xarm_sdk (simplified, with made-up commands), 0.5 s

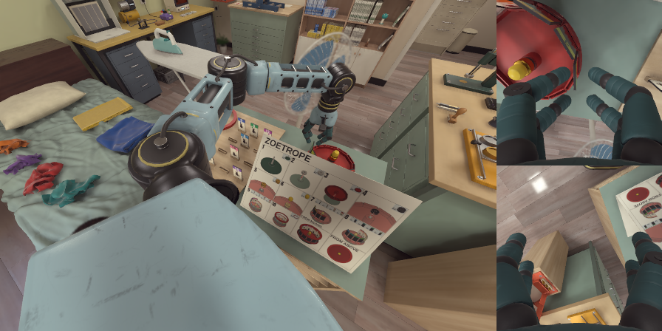R 418 -216 355, 0 0 -100, 0 100 0, 112, tips 19 -66 131, 19 66 131, -19 66 131, -19 -66 131. L 547 322 171, 1 -2 -100, -62 79 -2, 18, tips 18 17 131, 19 -17 131, -19 -17 131, -19 17 131. Base. Head 59 54. Camera 92 62 624, 30 50 -81, 85 -52 0
right.set_servo_cartesian([417.7, -215.7, 355.3, -179.9, -0.1, -180.0])
right.set_gripper_position(850)
right.move_thumb(18.6, -65.9, 131.2)
right.move_index(18.6, 65.7, 131.2)
right.move_middle(-18.6, 65.7, 131.2)
right.move_ring(-18.6, -65.7, 131.2)
left.set_servo_cartesian([546.9, 321.8, 170.5, -178.6, -0.3, -142.0])
left.set_gripper_position(141)
left.move_thumb(18.4, 17.3, 131.1)
left.move_index(18.6, -17.4, 131.0)
left.move_middle(-18.6, -17.5, 130.5)
left.move_ring(-18.6, 16.8, 130.7)
base.move(0.0, 0.0, 0.0)
head.move(58.6, 54.0)

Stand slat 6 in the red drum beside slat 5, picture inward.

right.set_servo_cartesian([417.8, -215.4, 355.4, -180.0, -0.1, -180.0])
left.set_servo_cartesian([526.3, 375.7, 170.9, -179.1, -0.4, -162.8])
left.set_gripper_position(140)
left.move_thumb(18.4, 17.2, 131.2)
left.move_index(18.6, -17.5, 130.9)
left.move_middle(-18.6, -17.4, 130.6)
left.move_ring(-18.6, 17.3, 130.7)
base.move(0.2, -0.1, 0.0)
head.move(58.5, 53.9)
